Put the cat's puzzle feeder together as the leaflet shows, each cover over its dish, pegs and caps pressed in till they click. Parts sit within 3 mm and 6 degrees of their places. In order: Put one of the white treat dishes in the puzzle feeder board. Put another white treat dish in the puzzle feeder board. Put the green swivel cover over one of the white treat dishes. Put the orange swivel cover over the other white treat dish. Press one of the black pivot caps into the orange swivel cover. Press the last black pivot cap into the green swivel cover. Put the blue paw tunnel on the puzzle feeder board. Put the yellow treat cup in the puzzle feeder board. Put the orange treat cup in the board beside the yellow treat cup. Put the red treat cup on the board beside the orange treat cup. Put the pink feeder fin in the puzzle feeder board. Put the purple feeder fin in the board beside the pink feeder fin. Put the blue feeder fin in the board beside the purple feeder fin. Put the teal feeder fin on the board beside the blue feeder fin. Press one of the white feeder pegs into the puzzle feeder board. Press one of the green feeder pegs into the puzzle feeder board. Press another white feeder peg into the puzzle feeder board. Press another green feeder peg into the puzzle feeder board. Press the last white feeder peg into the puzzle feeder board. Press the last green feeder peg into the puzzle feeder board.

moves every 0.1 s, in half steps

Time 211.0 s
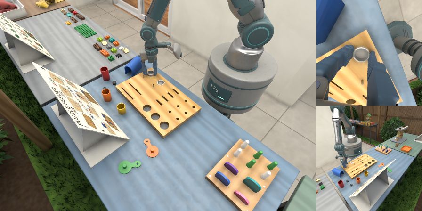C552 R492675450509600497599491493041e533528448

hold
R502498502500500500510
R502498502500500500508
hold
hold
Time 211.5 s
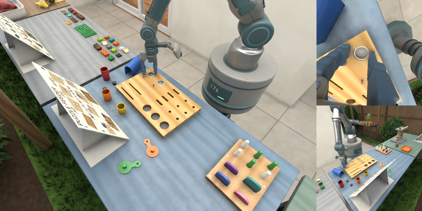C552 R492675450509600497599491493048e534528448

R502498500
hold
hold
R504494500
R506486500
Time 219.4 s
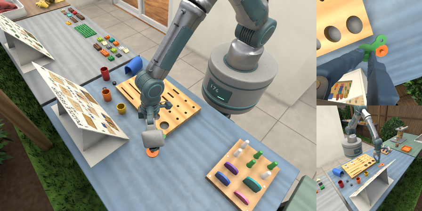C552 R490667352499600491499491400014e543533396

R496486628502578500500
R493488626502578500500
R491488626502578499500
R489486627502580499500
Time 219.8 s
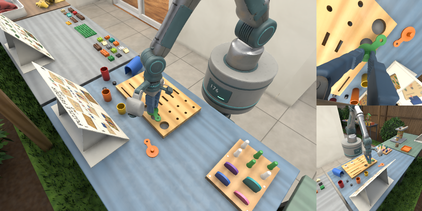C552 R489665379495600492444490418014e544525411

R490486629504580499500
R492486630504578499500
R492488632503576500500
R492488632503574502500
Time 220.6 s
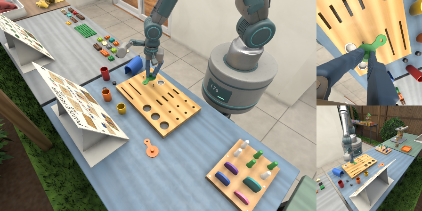C552 R486660433492600500401492509014e546518437

R494502591504534500500
R494508576504526499500
R495516559502520500500
R497524542502514501500
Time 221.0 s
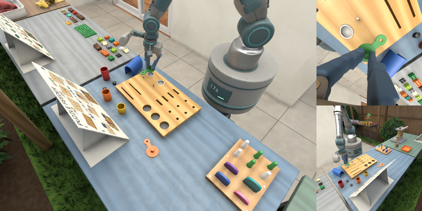C552 R484662449492600502405492530014e543520445

R498524521
R501520508
R503512501
R502506499
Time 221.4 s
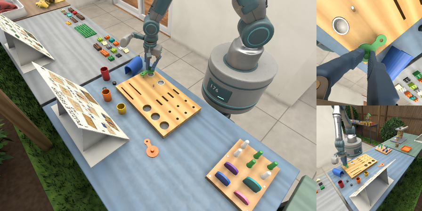C552 R484667452492600504406491533014e540522446

hold
hold
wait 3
R504496499
hold
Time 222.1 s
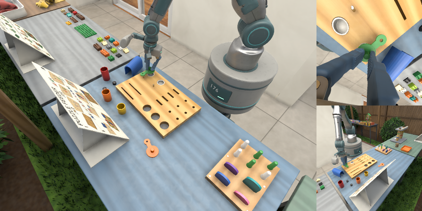C552 R484668452492600504406491532014e540522446

hold
R502498499
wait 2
R504502499497500497500
R504506499494500496500
R503508501
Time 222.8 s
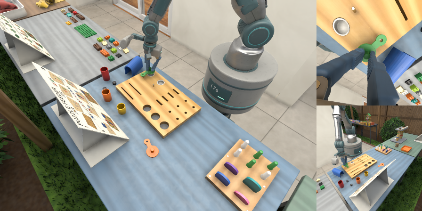C552 R484669452494600502406494533014e539523447

R503504501
R504504499
R504506499
R503510501
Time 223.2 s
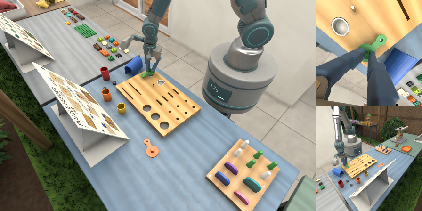C552 R484670452494600501406494533014e538524447

R503514501
R500516500
R499516498
hold
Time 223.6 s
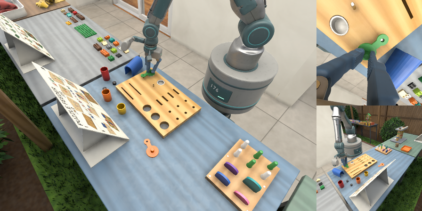C552 R485672452494600500406494533015e536526448

hold
R499504498
R499496498
R499490496
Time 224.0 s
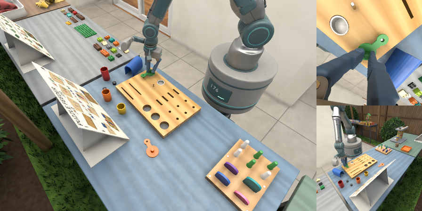C552 R485672452494600501406494533014e536526447

R499486496
R499488498
R503492501
hold
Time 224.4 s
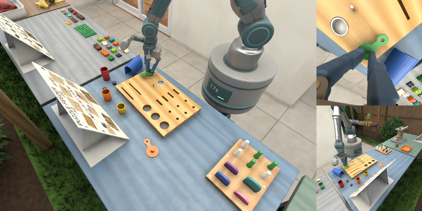C552 R484671452494600501406494533014e537525447

R504496501
hold
R502496499
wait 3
R504494501508500497500
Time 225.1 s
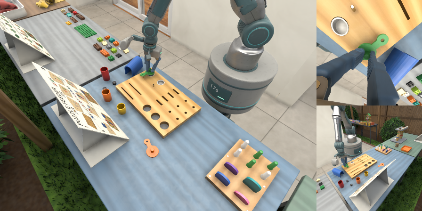C552 R484670452494600501406494533014e538524447

R506492500516500497500
R504492499520500497500
R504492501520500497500
R505492502518500496500
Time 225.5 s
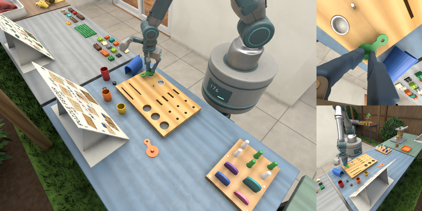C552 R485669452496599514406492532014e537524442

R504492501514502497500
R504494501510502499500
R503496501506500500500
R502496499
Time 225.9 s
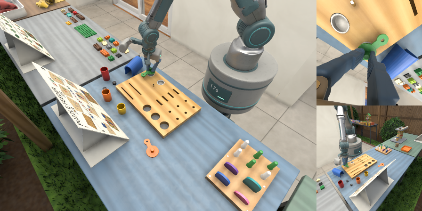C552 R485668453498598521406491532014e537525440

hold
hold
hold
R503500501
R503502501
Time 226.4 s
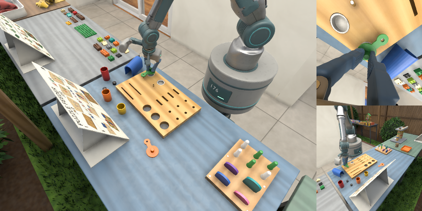C552 R485669452498598522406491532014e537525440

R502502499
R502502499
R502504499
R503506501
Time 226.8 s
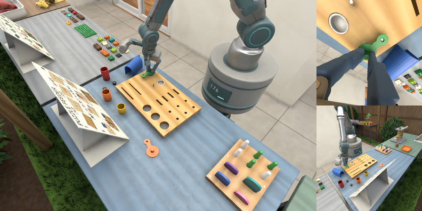C552 R485670452498598522406491532014e536525439

R503510501
R504514499
R504514499
R502512499
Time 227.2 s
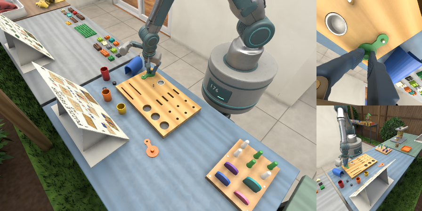C552 R485673452498598522406491532014e534527439

R502506499
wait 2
R503504501500500500510
R503504501500500500509
hold
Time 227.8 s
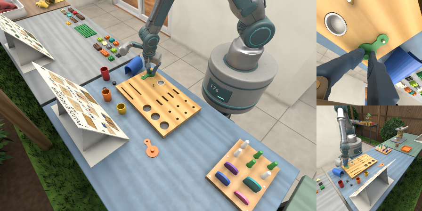C552 R485673452498598522406491532016e534528439

hold
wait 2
R502502499
R500500500
R500486500
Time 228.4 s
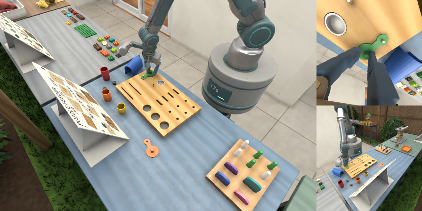C552 R485673452498598521406491532023e534528439

R503462501
R507444491500498500500
R512442473500496500500
R519456445498490501500
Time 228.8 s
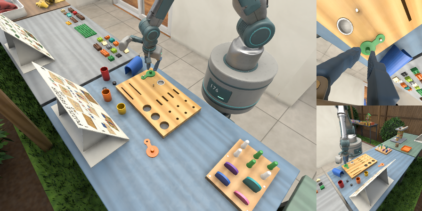C552 R486664450497598521405491530023e540522438

R529470417498486501500
R537482395496482501503
R543492383496478499500
R541500377494474499504
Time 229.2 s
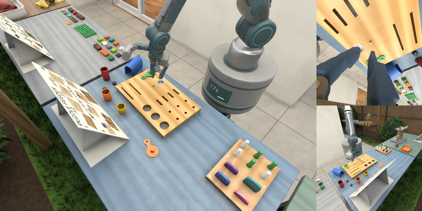C552 R494660426494598519402491515027e548517428

R537504373492470500500
R531504371492470499500
R524504370492468499500
R517506370490468498500
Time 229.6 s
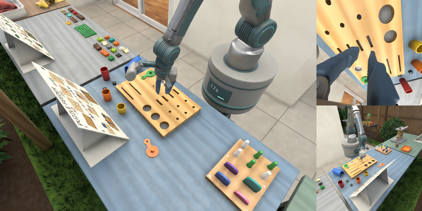C552 R499661398490599513401491493027e552518416

R509506368490468498500
R501506367490468499500
R495506368490468498500
R490506369492468498500
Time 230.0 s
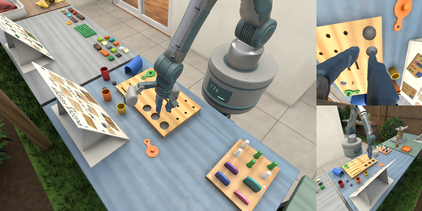C552 R499663370490599505405492470027e552522403

R486506371492470498500
R485506378492476497500
R485510393493480497500
R488514406495484498500
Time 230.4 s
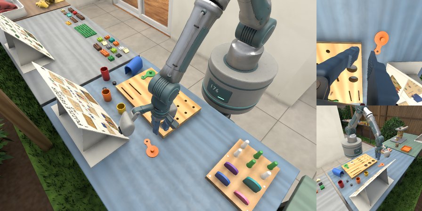C552 R496664348491600501411492456027e550531392

R489516419494486499500
R491520436496490500500
R495526456497494501500
R496528475497496501500
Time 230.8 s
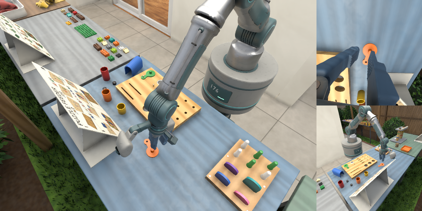C552 R494670333492600499414493449027e548539384

R497526489
R499516497
R502510501
hold
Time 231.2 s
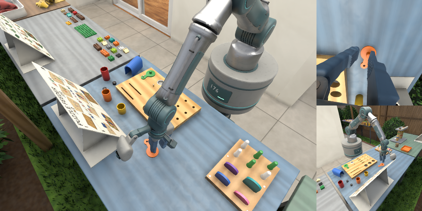C552 R494674332492600498415492449027e546542382

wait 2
R501498503
hold
R500498504
R500498504
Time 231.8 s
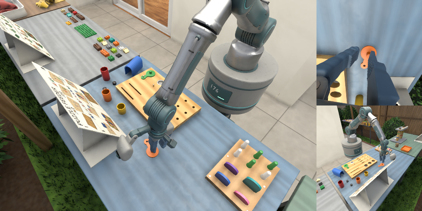C552 R493674333492600498415492449027e546542382

hold
hold
R493500500
R485502502
R480502502499502497500
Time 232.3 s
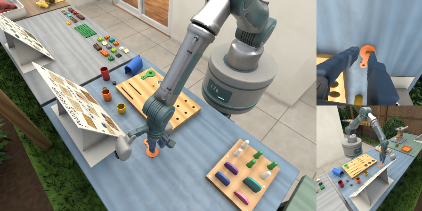C552 R492675333492600498415492449027e545543382

R483506501
R490522501
R499536502
R502530504
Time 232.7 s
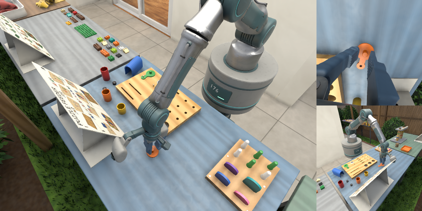C552 R489679333493600498414493449027e542547381

R503514502
hold
hold
R501498503500500500482
hold
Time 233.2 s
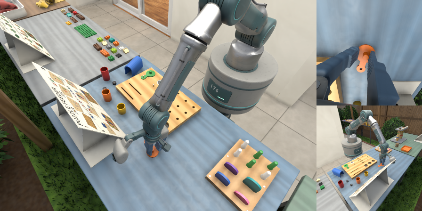C552 R489682333493600498414493449027e542548381

hold
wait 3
R502498501500500500495
hold
hold
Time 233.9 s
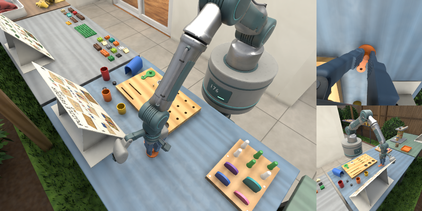C552 R489682333493600498414493449014e542548381

hold
hold
R503498499
hold
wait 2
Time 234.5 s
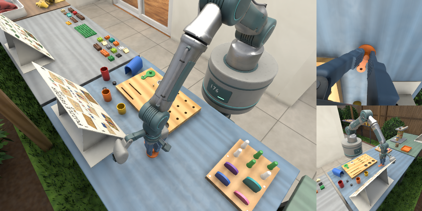C552 R490682333493600498414493449014e542548380

R501480505500498500500
R502462515500494500500
R506448541500484500500
R510448570500472500500
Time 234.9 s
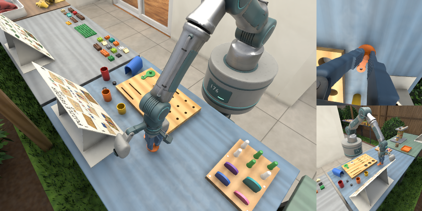C552 R490674338493600497419492442014e544543384

R513454598500458500500
R516464616500446500500
R517474625501436499500
R519478629502430499500
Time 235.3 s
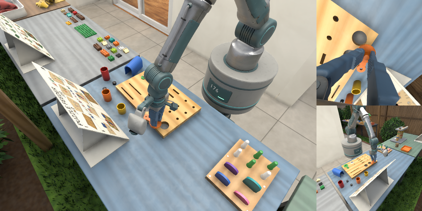C552 R494667363495600494450492414014e546529399

R518480629502426499500
R518482629502422499500
R520482628502422499500
R520482628502424500500
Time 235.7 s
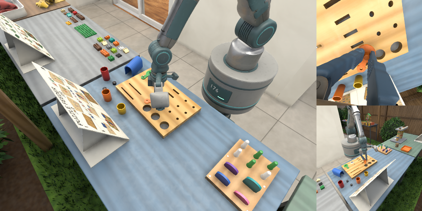C552 R498664390498600492505492400014e547521415

R520482628502428500500
R518484623502432498500
R517488614502442499500
R514492603504452500500
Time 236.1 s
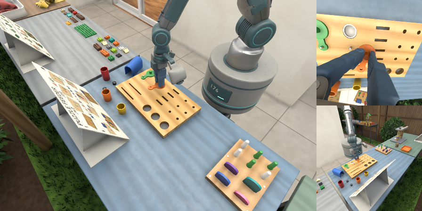C552 R501661416502600491550491414014e549516429

R514498589504462500500
R512506574503470499500
R508514556503480500500
R505522541503488500500
